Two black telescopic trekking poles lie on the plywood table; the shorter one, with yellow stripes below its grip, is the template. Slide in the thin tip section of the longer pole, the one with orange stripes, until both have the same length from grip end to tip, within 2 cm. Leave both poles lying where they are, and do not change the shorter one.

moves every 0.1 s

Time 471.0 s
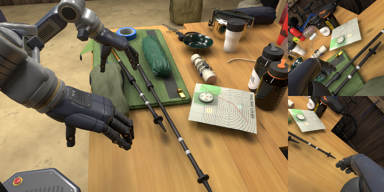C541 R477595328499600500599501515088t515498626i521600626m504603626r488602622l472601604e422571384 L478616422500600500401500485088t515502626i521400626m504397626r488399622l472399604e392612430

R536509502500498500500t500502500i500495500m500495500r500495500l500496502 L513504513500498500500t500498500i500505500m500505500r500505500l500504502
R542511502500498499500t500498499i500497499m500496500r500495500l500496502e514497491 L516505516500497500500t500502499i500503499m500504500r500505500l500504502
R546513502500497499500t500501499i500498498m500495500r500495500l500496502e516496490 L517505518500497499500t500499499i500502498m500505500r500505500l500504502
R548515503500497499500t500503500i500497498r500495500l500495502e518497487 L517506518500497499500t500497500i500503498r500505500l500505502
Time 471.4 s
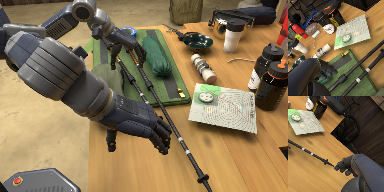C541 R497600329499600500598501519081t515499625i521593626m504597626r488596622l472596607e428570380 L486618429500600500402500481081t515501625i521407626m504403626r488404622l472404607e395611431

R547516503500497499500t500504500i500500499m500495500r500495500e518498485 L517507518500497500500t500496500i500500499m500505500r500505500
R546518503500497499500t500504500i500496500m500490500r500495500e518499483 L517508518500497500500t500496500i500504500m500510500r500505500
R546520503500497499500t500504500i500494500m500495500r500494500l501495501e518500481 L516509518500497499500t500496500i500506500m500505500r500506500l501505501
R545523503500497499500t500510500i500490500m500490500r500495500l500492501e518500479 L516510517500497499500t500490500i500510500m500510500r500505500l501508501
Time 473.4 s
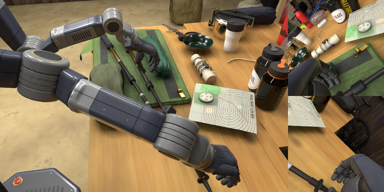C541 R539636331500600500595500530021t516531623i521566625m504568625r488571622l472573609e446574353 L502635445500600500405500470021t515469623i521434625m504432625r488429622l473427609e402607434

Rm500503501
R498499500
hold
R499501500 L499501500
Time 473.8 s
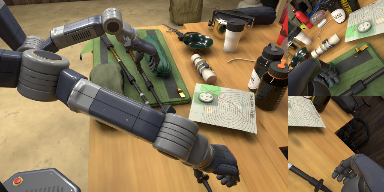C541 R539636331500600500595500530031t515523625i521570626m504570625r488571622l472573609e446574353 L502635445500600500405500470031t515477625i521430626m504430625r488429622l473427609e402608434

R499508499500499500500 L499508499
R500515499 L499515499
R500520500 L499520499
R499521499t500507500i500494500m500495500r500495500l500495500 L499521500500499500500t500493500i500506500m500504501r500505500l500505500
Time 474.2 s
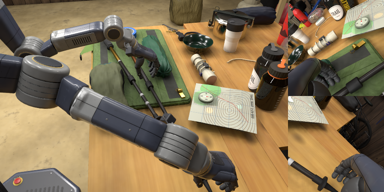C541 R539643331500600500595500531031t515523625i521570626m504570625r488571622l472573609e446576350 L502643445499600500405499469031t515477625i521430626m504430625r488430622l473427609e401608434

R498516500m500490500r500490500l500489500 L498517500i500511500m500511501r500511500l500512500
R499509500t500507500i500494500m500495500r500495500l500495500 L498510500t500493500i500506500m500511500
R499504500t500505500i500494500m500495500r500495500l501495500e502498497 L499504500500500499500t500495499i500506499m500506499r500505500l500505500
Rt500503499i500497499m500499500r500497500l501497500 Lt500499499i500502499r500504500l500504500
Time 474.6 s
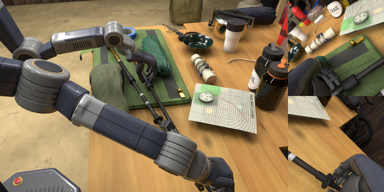C541 R540647331500600500595500531015t515532625i521562626m504562625r488563622l472565609e446577348 L502647445500600500405500469015t515469624i521439625m504439626r488439622l472438609e400609434

Rt500509497i500494498m500497499l500497500 Lt501494498i500505499m500502499r500506500l500505500
Rt500503499i500497499m500499499 Lt501488497i500507498m500504499
R498499502t500508498i500495499m500498499r500495500l500496500 Lt502483495i500509497m500505498r500503499
R496499507t501513496i500492498m500497499l500495500 Lr500504498
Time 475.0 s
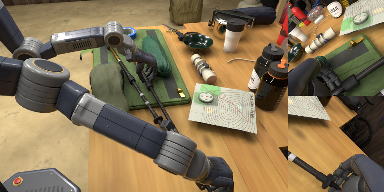C541 R539647331500600500595500531009t514535623i521559625m504560624r488558622l472561609e446577349 L502647445500600500405500469012t515468624i521441625m504440625r487441622l472443609e400609434

R494499514t502515495 Li499509497m500505498r501505498l500502500
R491498524i499491497m500497499r500497499 Lt502484495r501504498
R488499533t505513496r500496498l500499500
R487499537t505511497i500493498m500499500
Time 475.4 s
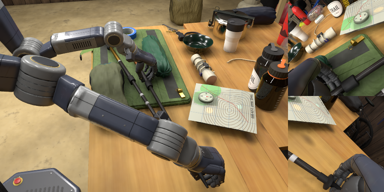C541 R536647340501600500595499531007t513536623i520559625m504559624r487557622l472557609e442579356 L502647446500600500405500469012t514468624i521441625m504441625r488442622l472444609e399609434

R487498539t505510497i500494498r500497499e486501523
R487499540t505508497i500495498r501498499e485500522 L500500497r500502499
R487499539t505505499i500496499m500501500r501499500e485501520
R486499539t505504499i500497499e484502519
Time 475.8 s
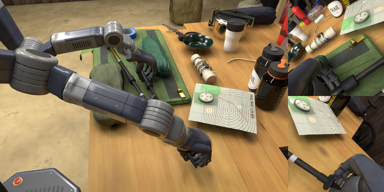C541 R532647354501600500595500531008t514535623i520559625m504559624r488557622l472557609e435580365 L502647446500600500405500469012t514468624i520441625m504441625r487441622l472445609e399609434

R486498539t504503499e484501518
R486499539e485501516
R487499538t503504499e486500515
R488499534t503507498i500495499m500499500 Lt504483495m500504499
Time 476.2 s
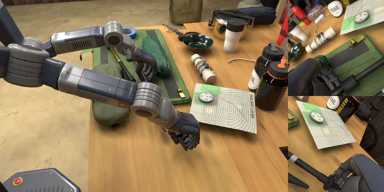C541 R526647370501600500595500531010t515534624i520559625m504560624r488557622l472557609e428580373 L502647446500600500405500469012t514468624i520441625m504441625r487441622l472445609e400609434

R489499530t503511497i500494498m500498500r500498499
R492499523i500493498
R494499516l500499500
R496499510t502508498i501495499
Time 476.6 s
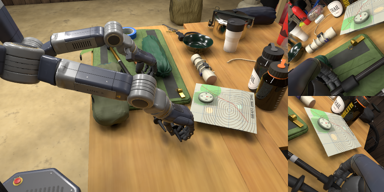C541 R524647377500600500595500531008t516535624i520559625m504559625r488557622l472557609e424581376 L502647446500600500405500469012t514468624i520441625m504441625r487441622l472445609e400609434

Rt502505499i501496499m500501500r500499500
Rt502504499i501497499
Rt502503499
R498499504t501502499i500498499 Lt503488497i500506499m501503499r500502499
R499499502t500501500i500499500r500500499 L500500498t501497499i500502499m500501499r500501500
R499499500t500499500i500501500r500501500l500501500 L499500498t500501500i500499500m500499500r500499500l500499500
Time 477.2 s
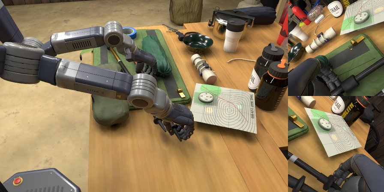C541 R524647377500600500595500531011t516534624i521559625m504560625r487557622l472556609e424581376 L502647446500600500405500469013t513469624i521441625m504440625r487441622l472445609e400609434

R499498499t500498500i500503500m500502500r500503500l500503500 L499499499t500502500i500498500m500497500r500497500l500497500
R499496498t500497500i500504500m500504500r500504500l500504500 L499497499t500503500i500496500m500496500r500496500l500496500
R499490498t500496500i500506500m500505500r500506500l500506500 L499491499t500504500i500495500m500495500r500494500l500494500
R498483498t500494500i500508500m500506500r500510500l499512500 L498483499t501505500i500493500m500494500r500492500l500488500
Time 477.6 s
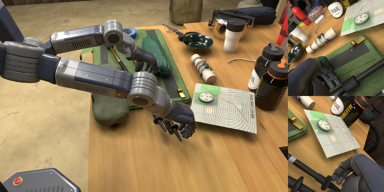C541 R524644377500600500595500531019t515530624i521564625m504564625r487563622l472562609e424580376 L502644446500600500405500469022t513473624i521436625m504435625r487436622l472439609e400609434

R497474498t500495500i500506500r500508500l500510500 L496473499t501503500i500495500r500494500l500489500
R494465496t500496500m500504500l501508500e497488511 L493465499t501503500i500496500m500496500r500496500l500491500
R487458491t500489500i500509500m500511500r500510500l501511500e494486514 L487458497t501510500i500490500m500489500r500490500l500488500
R482456487t500483500i500515500m500517500r500516500l500516500e491488514 L480456495t501516500i500484500m500484500r500487500l501486500
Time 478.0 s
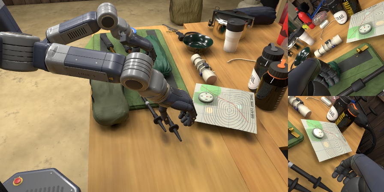C541 R520628374501600500595499531037t515521624i521573626m504573625r487574622l472576610e422576381 L498628445501600500405500469038t515480624i521427625m504426625r487426622l472424610e401608434

R477461484r500513500l500514500e490492512 L474461493r500487500
R474468482m500508500r500508499e489496509 L471468492r500492500
R477478483e491497506 L474478493l500496500
R483487487r500501500e495498504 L480487495
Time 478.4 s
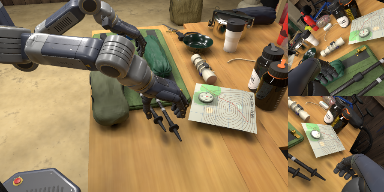C541 R511617368501600500595499531059t515510624i521584625m504584625r487584621l472587609e416574386 L487616442501600500405501469059t515490624i521416625m504416625r487416622l473415609e398609433

R491494493 L489494497
hold
hold
hold
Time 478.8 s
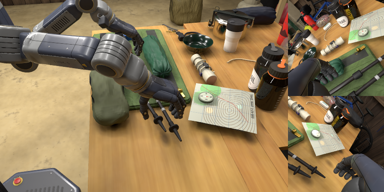C541 R509615367500600500595500531060t515509624i521584625m504584625r487585622l472587609e416574386 L485615442500600500405500469060t515491624i521416625m504416625r487416622l472413609e397610433

hold
hold
hold
hold
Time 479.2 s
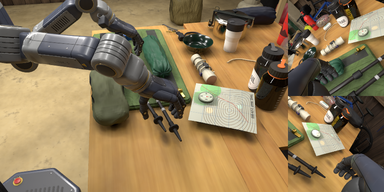C541 R509615367500600500595500531060t515509624i521584625m504584625r487585622l472587609e416574386 L485615442500600500405500469060t515491624i521416625m504416625r487416622l472413609e397610433

hold
hold
hold
hold
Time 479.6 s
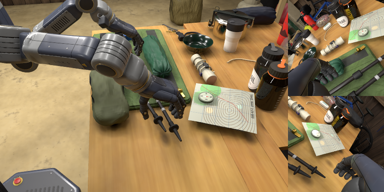C541 R509615367500600500595500531060t515509624i521584625m504584625r487585622l472587609e416574386 L485615442500600500405500469060t515491624i521416625m504416625r487416622l472413609e397610433

done
